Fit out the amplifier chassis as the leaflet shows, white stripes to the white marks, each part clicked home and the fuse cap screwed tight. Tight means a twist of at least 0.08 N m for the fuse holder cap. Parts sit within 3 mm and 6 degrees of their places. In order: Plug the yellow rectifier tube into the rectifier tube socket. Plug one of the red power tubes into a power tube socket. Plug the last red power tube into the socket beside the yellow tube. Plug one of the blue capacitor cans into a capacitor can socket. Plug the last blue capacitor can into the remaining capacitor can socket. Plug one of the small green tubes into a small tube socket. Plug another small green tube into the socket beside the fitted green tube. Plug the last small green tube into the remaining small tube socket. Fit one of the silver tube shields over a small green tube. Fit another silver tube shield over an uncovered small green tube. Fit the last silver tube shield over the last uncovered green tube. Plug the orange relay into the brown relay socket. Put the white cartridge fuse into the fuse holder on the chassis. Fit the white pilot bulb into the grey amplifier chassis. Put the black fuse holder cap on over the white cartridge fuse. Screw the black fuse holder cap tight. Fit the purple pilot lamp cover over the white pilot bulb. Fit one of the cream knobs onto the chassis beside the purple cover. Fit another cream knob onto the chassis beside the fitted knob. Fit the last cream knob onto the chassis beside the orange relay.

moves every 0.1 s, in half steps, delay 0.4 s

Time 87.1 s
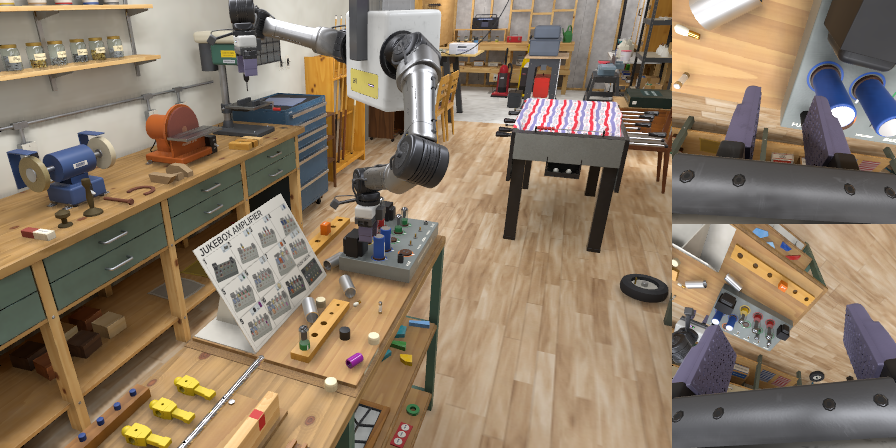C525 R426551653500600500464500593094e422517734 L517664579500600500535500594038e543584512

L435504374500496500500e494462487
L435506374e485470491
L434506372500496500500
L437508373
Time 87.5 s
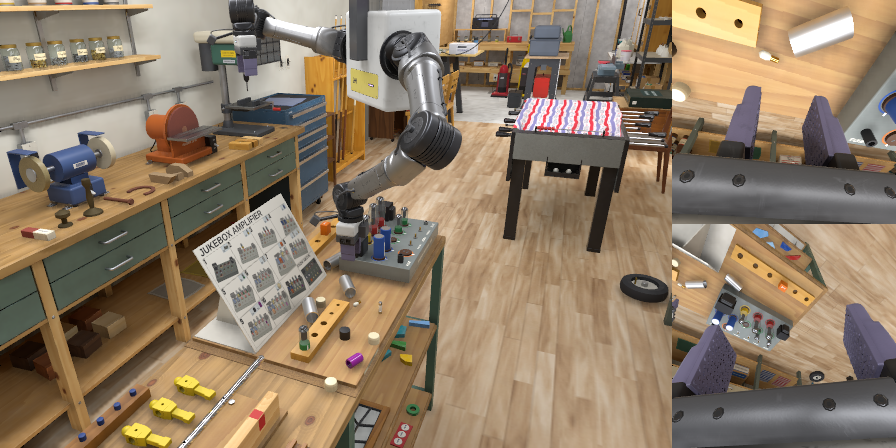C525 R426551653500600500464500593094e422517734 L503665553500600500533500594038e547570506

L437512375498498501500
L437518379498498501500
L440526385
L452530407498498501500
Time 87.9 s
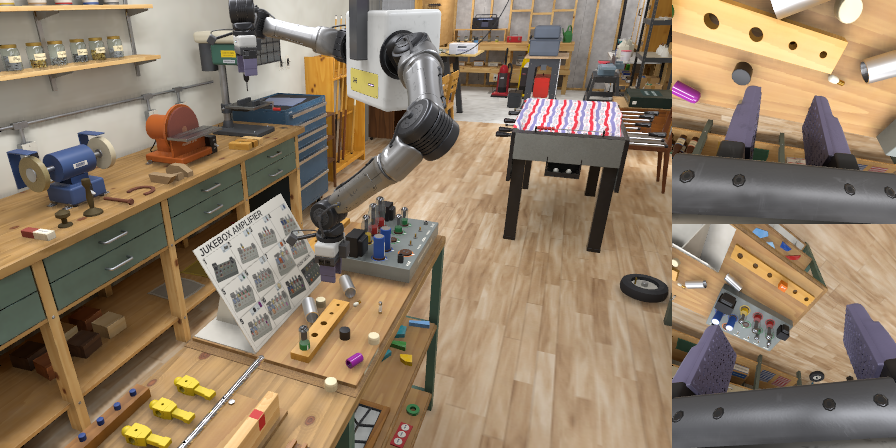C525 R426551653500600500464500593094e422517734 L489667526500600501531499595038e545564504

L472534442
L489530474499498498500
hold
hold
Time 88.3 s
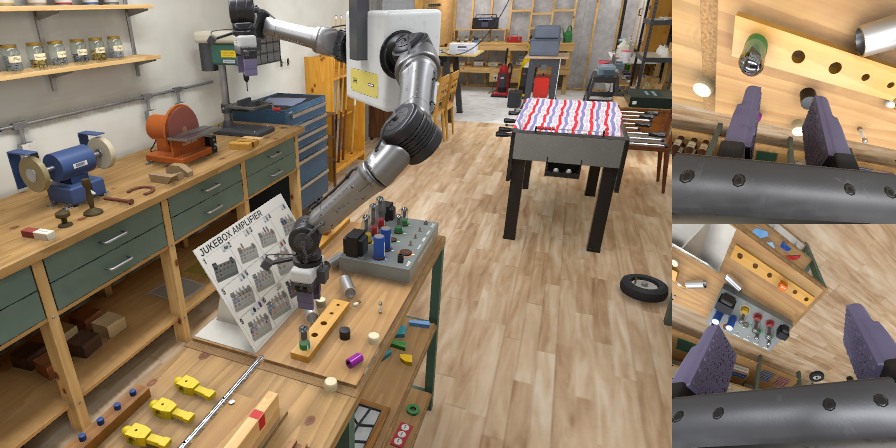C525 R426551653500600500464500593094e422517734 L475671500500600500529500596038e534568506

hold
hold
L500516500
L500534500
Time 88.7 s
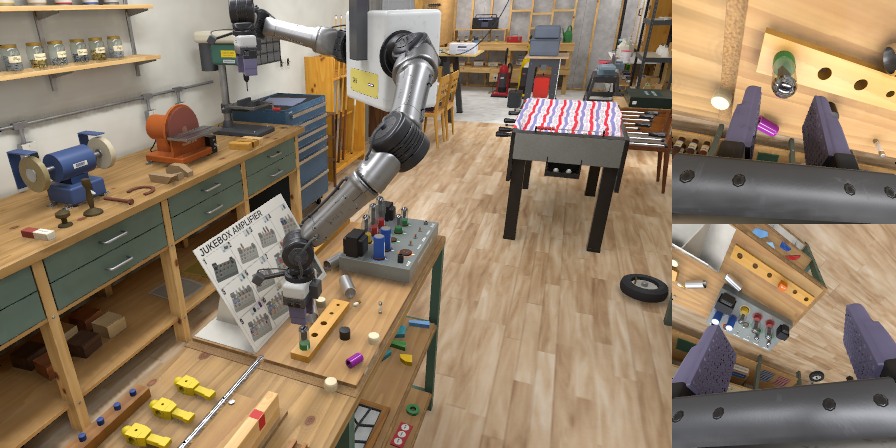C525 R426551653500600500464500593094e422517734 L474675496500600500528500596038e531572508

L500548504e478530519
L499550503e477532521
L500546500e479532522
L500538500
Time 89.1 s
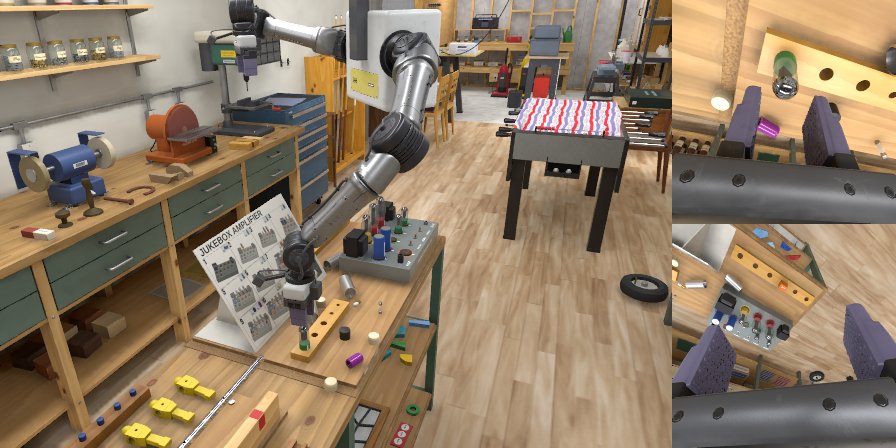C525 R426551653500600500464500593094e422517734 L474677496500600500528500596038e531572509

L500522500
hold
L501500497
L502500499500500500462
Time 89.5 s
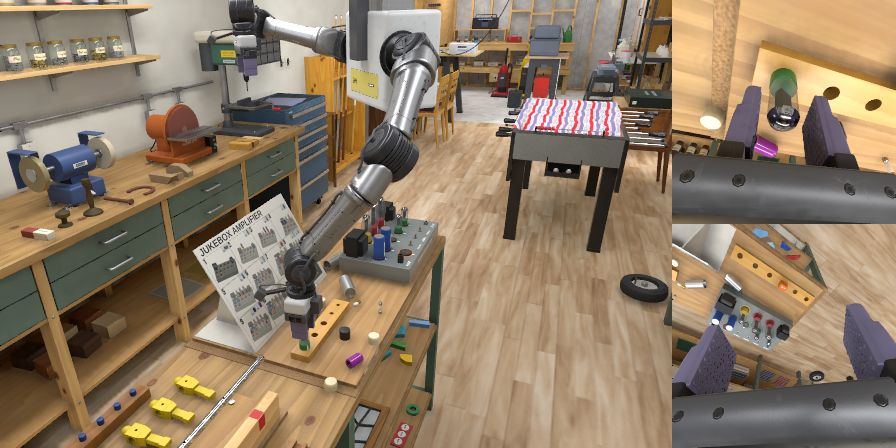C525 R426551653500600500464500593094e422517734 L474687497500600500528500596038e526579513

hold
L500500500
hold
hold
hold
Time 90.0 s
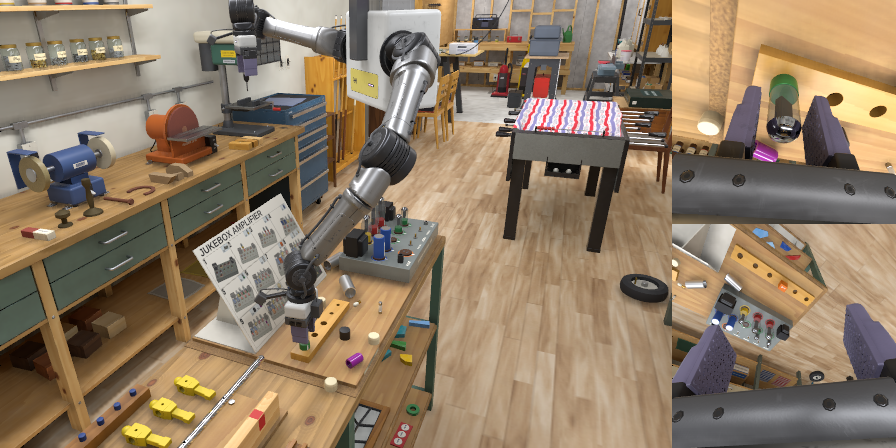C525 R426551653500600500464500593094e422517734 L474689496500600500528500596038e525581515

hold
hold
hold
hold
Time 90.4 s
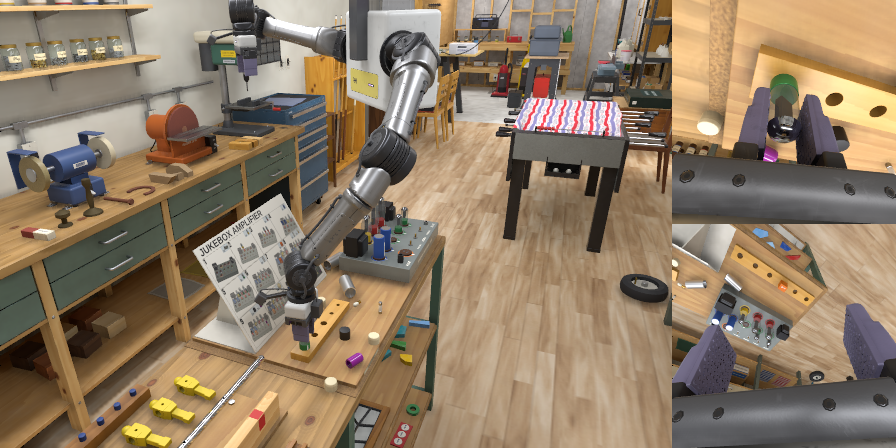C525 R426551653500600500464500593094e422517734 L474689496500600500528500596025e525581515

L500486500
L501470502
L502446510498498501500
L506432528500494500500
L515428563500490500500
L524432599502488499500
L531442624502488499500e537458479
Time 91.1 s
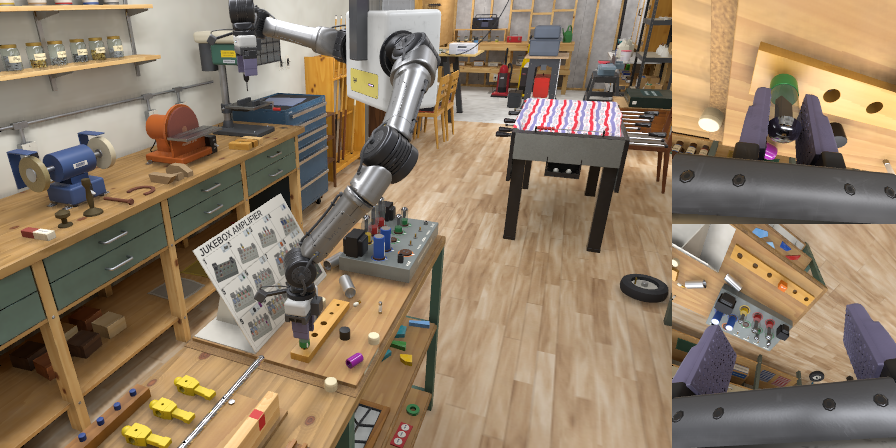C525 R426551653500600500464500593094e422517734 L474686497500600500528500596024e526579513

L534454629502488499500e526478489
L534464634502488499500e515492495
L537472637502486499500e507508501
L540474638500486500500e498514505
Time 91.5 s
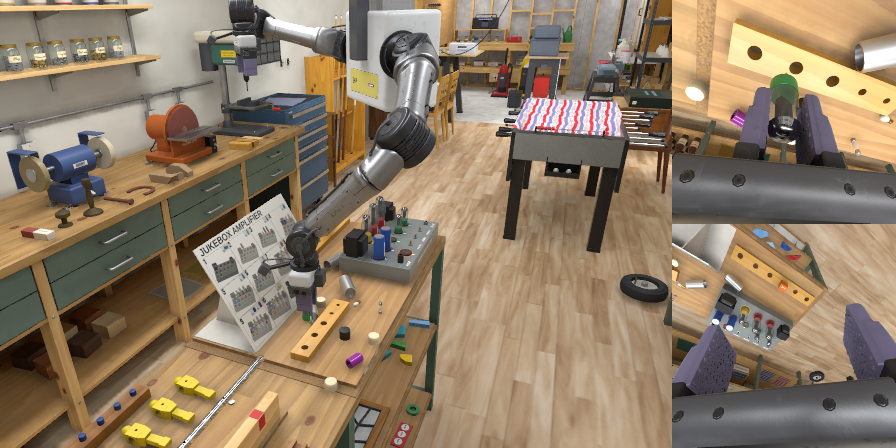C525 R426551653500600500464500593094e422517734 L477672509500600499522501597024e535568506

L543474636500488500500
L550474631502488499500
L555476629502486499500
L563474625502486499500
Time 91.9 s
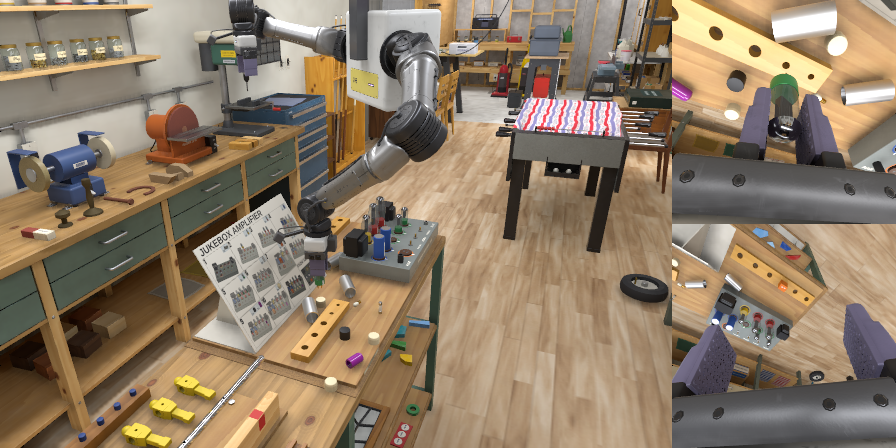C525 R426551653500600500464500593094e422517734 L484663535500600500513500599024e539565505

L567474621500488500500e480548524
L573474619499488498500
L578476616501488497500
L584476614502488499500
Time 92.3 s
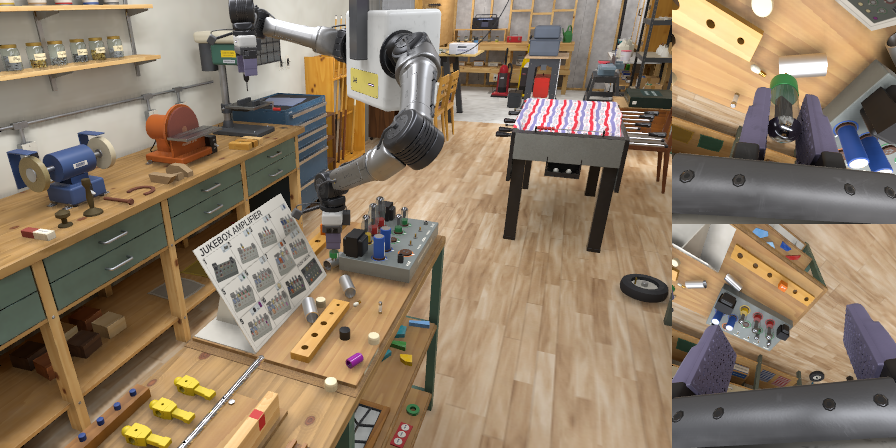C525 R426551653500600500464500593094e422517734 L494658563500600500504500600024e538571507

L588478608500488500500e490586561
L592486608500486500500e494594575
L592500608500486500500e504600588
L589526601500488500500e522596593
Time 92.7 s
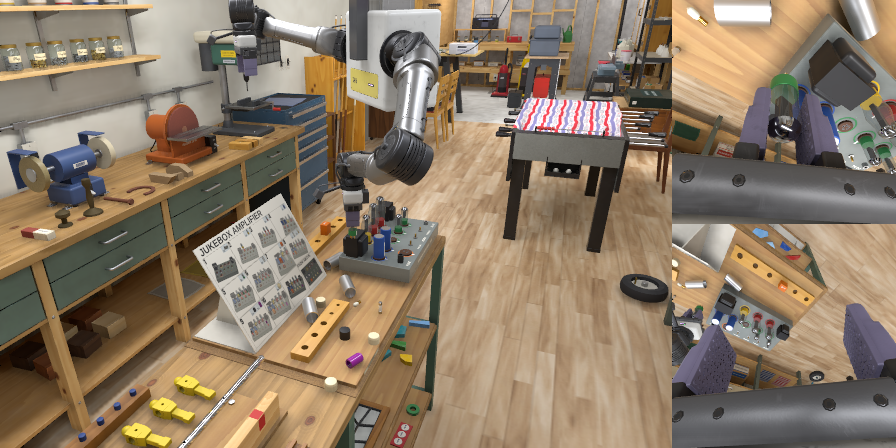C525 R426551653500600500464500593094e422517734 L509652588501600500495500600024e534583513

L580554591499488498500e534582590
L559584568501488497500e536556567
L537598545502490499500e530536543
L518586520503492501500e521518521
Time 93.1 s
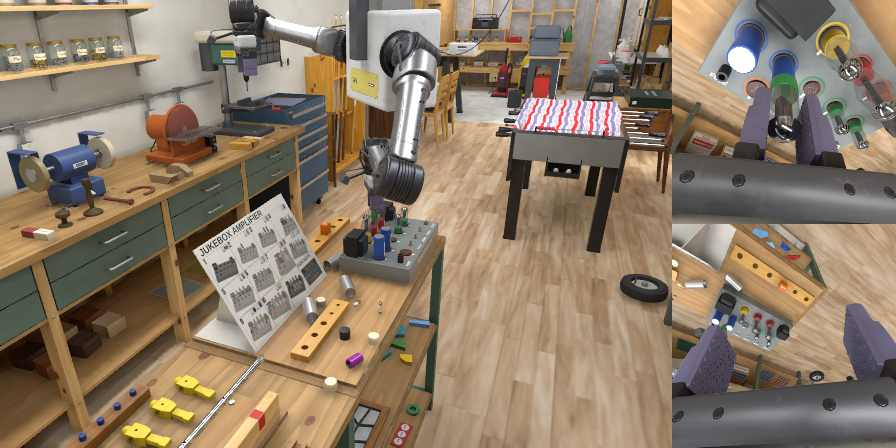C525 R426551653500600500464500593094e422517734 L527650610500600500486500599024e533602528

L507558506500494500500e513506510
L502528499e505500502
L499510498500500500500
hold
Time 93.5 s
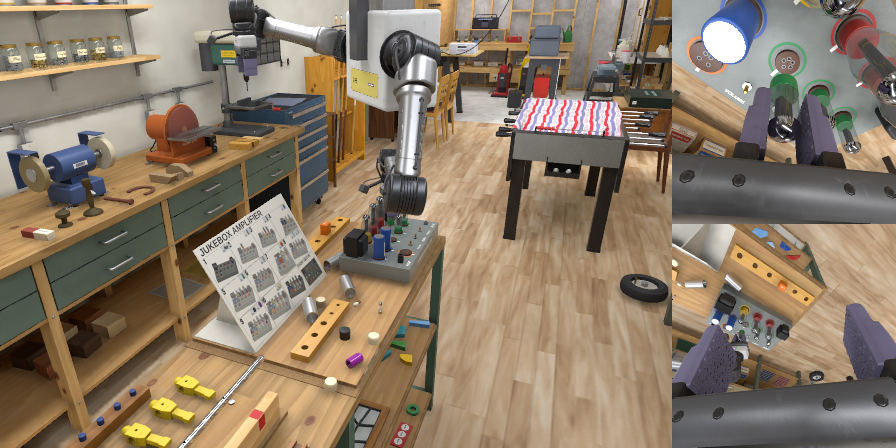C525 R426551653500600500464500593094e422517734 L540665625501600500477501597024e540615543

hold
hold
hold
L500502500
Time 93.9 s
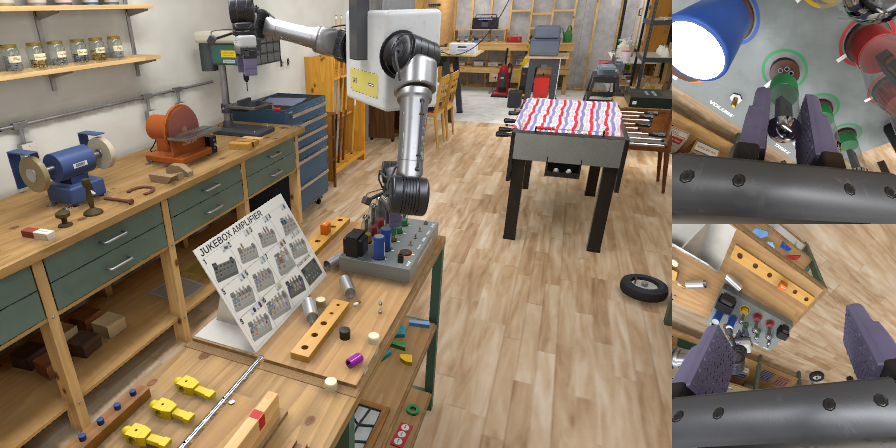C525 R426551653500600500464500593094e422517734 L541673626501600500475500597024e542616545

L499506503
L499508503501498502500
L500508500
L501510497500500500500
L500514500
L501516502
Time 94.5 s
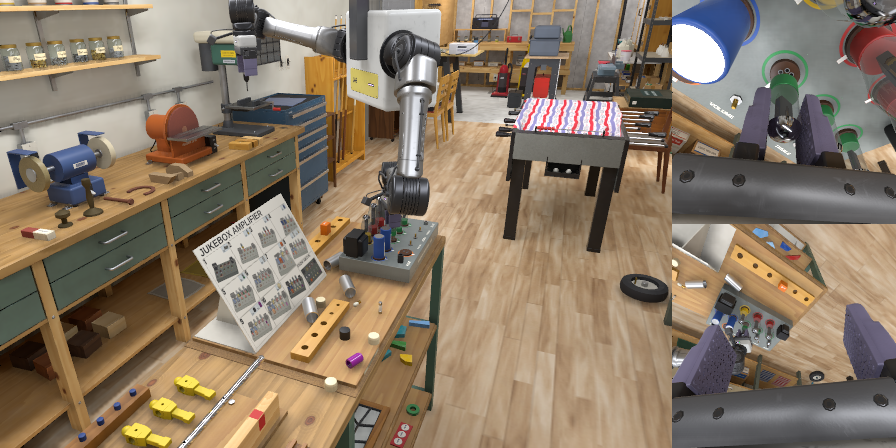C525 R426551653500600500464500593094e422517734 L541673626501600500475500597024e541616545

L500514500
L500514500
L500516500
L500520500
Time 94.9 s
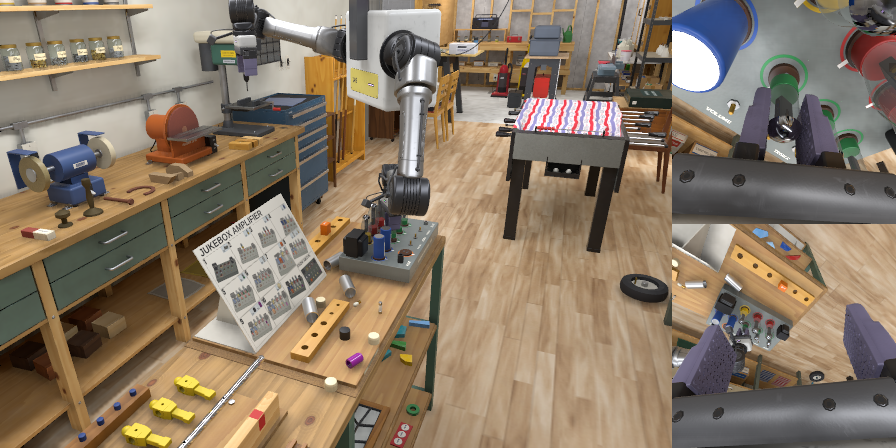C525 R426551653500600500464500593094e422517734 L541676626500600500475500597024e542617545

L502522499
hold
hold
L500512500
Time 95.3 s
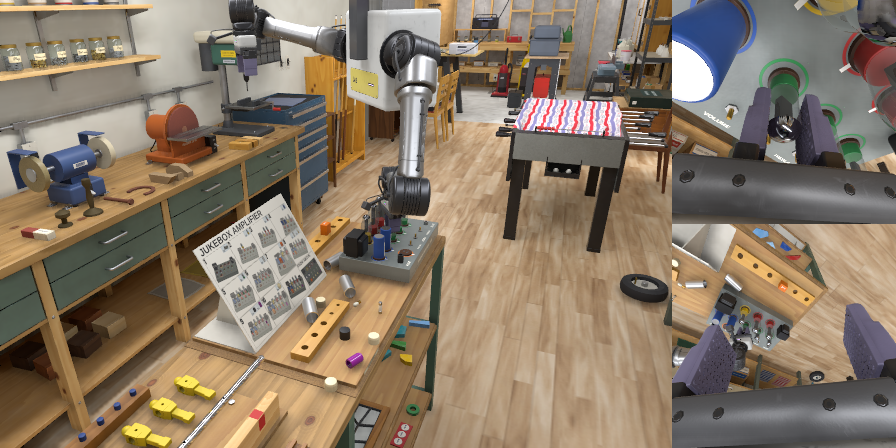C525 R426551653500600500464500593094e422516734 L541677626500600500475500597024e542617546

L500504500
Le494500501
hold
hold
hold
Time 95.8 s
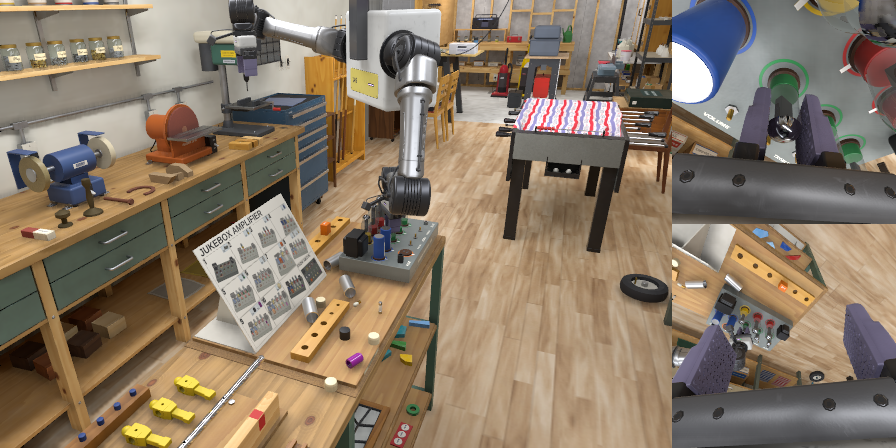C525 R426551653500600500464500593094e422517734 L541678626500600500475500597024e542617545

L500500500
L500498500
hold
hold
L500498500500500500514
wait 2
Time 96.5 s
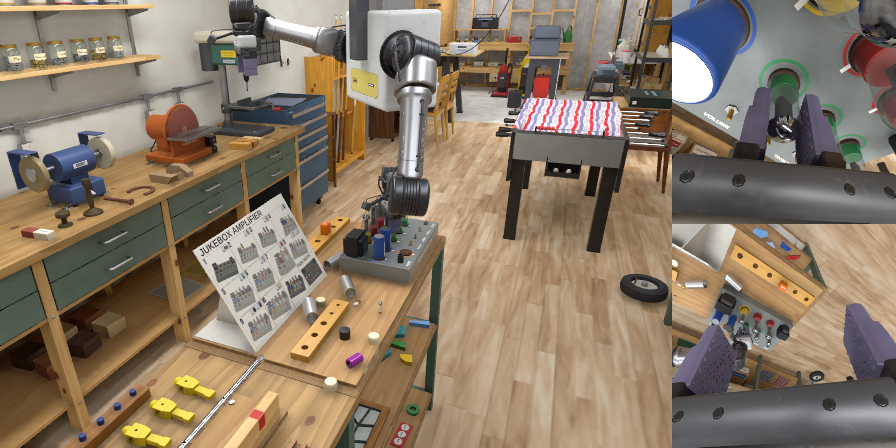C525 R426551653500600500464500593094e422517734 L541678626500600500475500597024e542617545

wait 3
L500492500
L500478500
L500462500500498500505
L500448500497496499500e497498497
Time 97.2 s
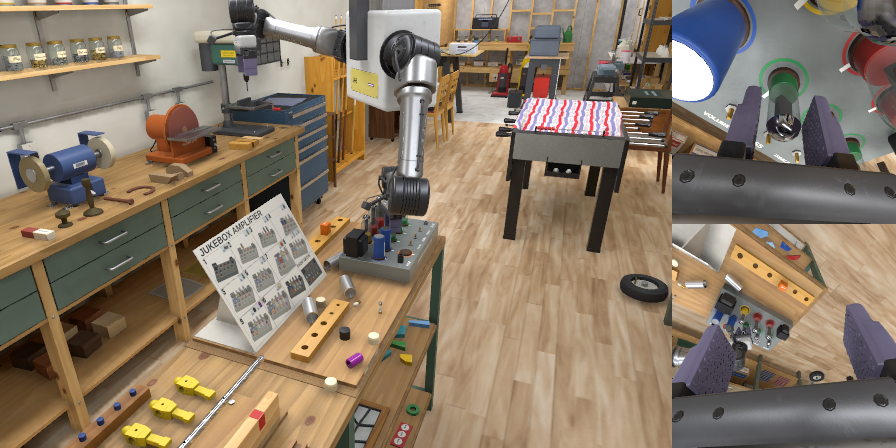C525 R426551653500600500464500593094e422517734 L541677626500600500475500597038e542617545

L490432498493492499500e491502504
L472414495488482497500e482506514
L440422489482472493500e470508520
L405448483479468492500e453506523
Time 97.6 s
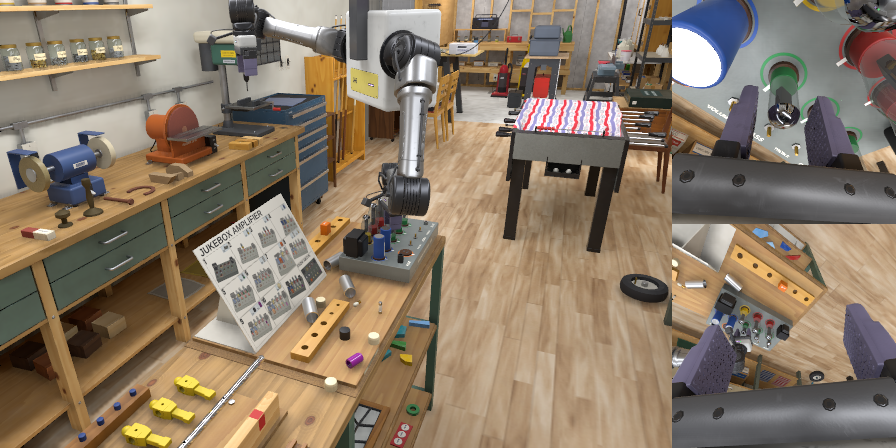C525 R426551653500600500464500593094e422517734 L541672626500600500474500597043e542616545

L379484480478468490500e443504523
L374512478477468488500e438500523
L376532479479466487500e414484519
L380546481481466487500e387464511
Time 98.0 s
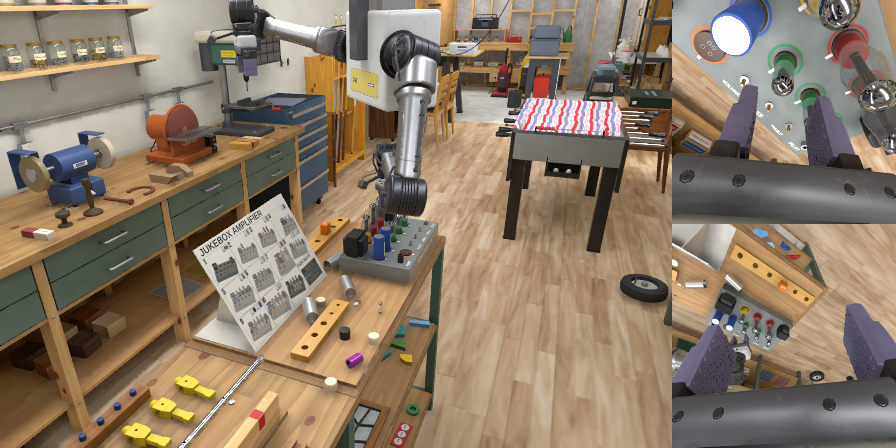C525 R426551653500600500464500593094e422517734 L535657625504600493463508593043e539617547

L389560482481468487500e394464517
L408576486483468486500e435486531
L443582490488474488500e475506537
L472576495492484493500e495514533
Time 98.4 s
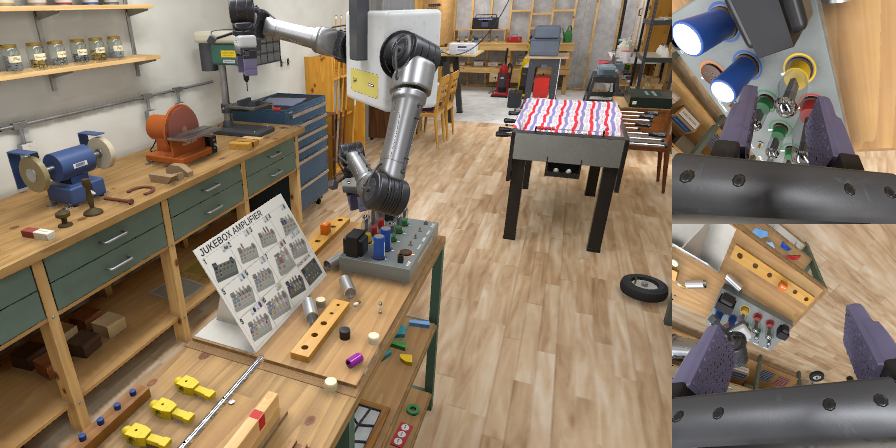C525 R426551653500600500464500593094e422517734 L511658621515597480444525579043e525616551

L493562499497492497500e504514524
L500550500
L502532499
L500514500
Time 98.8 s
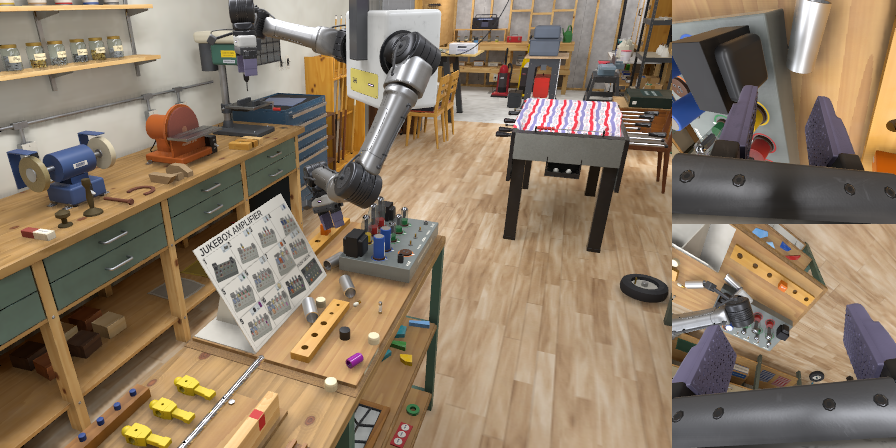C525 R426551653500600500464500593094e422517734 L492673617530591473432540561043e510613557

L501504502
hold
hold
L492502486
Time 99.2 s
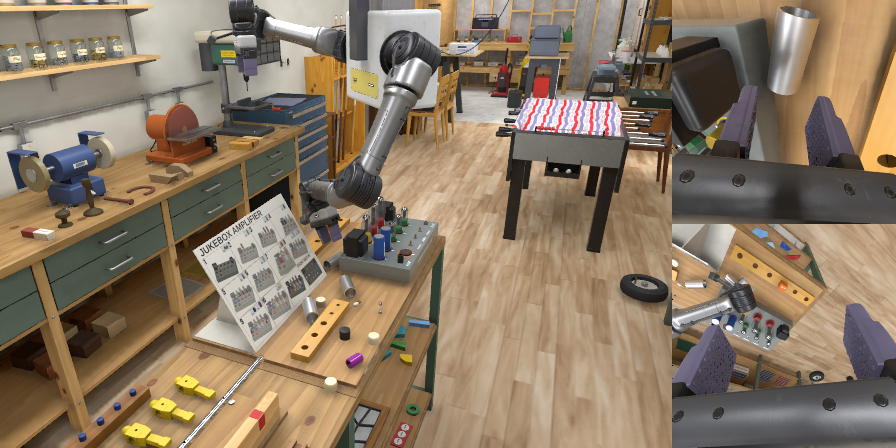C525 R426551653500600500464500593094e422517734 L491684617533591473430543558043e511615561

L481506473
L474508461
L473512459
L481520462
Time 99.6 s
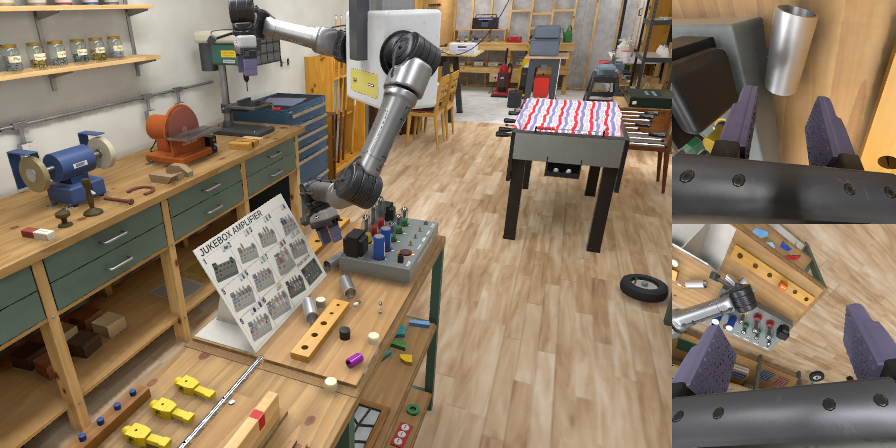C525 R426551653500600500464500593094e422517734 L491684617532591473430542558043e511615561

L491528469
L502532479
L508532488
L511530491
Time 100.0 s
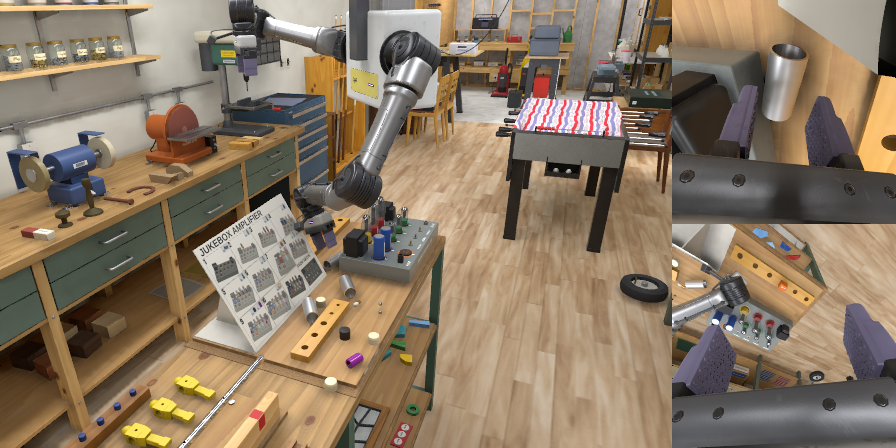C525 R426551653500600500464500593094e422517734 L485686610532591473431542558043e510614558

L512530492
L511528491e502502504
L507524492
L503514497
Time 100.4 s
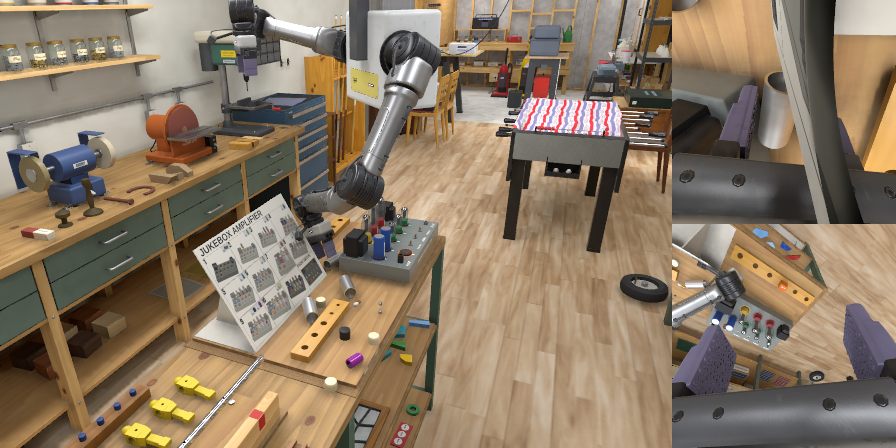C525 R426551653500600500464500593094e422517734 L486692605532591473430542558043e511614557

hold
hold
L500498500500500500460
L499500498500500500460
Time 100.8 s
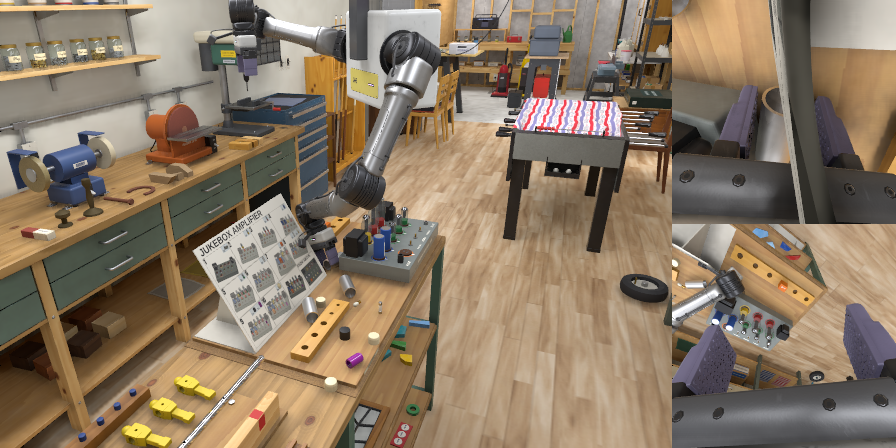C525 R426551653500600500464500593094e422517734 L488698604532591473430542558043e512615558

L500500500500500500460
hold
hold
L500500500500500500463
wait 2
